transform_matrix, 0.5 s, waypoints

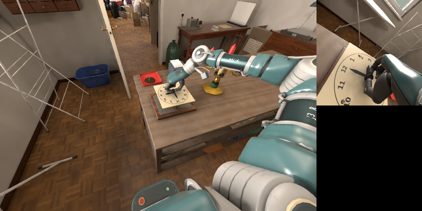R 511 -259 948, 6 3 -100, 22 98 4, 3, tips 17 34 106, 19 60 108, 6 45 63, -10 43 56, -22 42 51. Base. Head -20 50. Camera 121 -31 1356, 60 -22 -77, -34 -94 0
matrix: -0.974 0.216 0.065 0.511 0.218 0.975 0.029 -0.259 -0.057 0.043 -0.997 0.948; gripper: 0.003; thumb: 0.017 0.034 0.106; index: 0.019 0.060 0.108; middle: 0.006 0.045 0.063; ring: -0.010 0.043 0.056; little: -0.022 0.042 0.051
base: 0.000 0.000 0.000
head: -0.348 0.874

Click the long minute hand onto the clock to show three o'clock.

matrix: -0.975 0.214 0.057 0.509 0.216 0.976 0.025 -0.259 -0.050 0.037 -0.998 0.931; gripper: 0.000; thumb: 0.022 0.060 0.087; index: 0.025 0.032 0.086; middle: 0.006 0.045 0.064; little: -0.021 0.042 0.051
